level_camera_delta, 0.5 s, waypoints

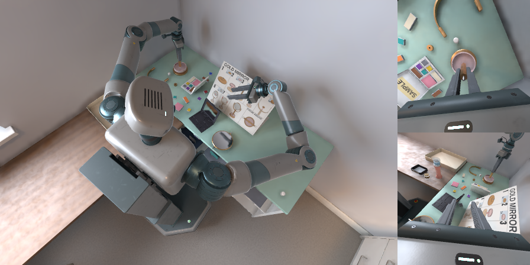R 191 852 678, -70 61 36, 42 -5 91, 45. L -144 990 1121, 0 100 0, -37 0 93, 18. Base. Camera 1110, 0 89 45, 100 0 0

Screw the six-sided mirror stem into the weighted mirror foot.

R500500499 L500500499500500500490 B500500500
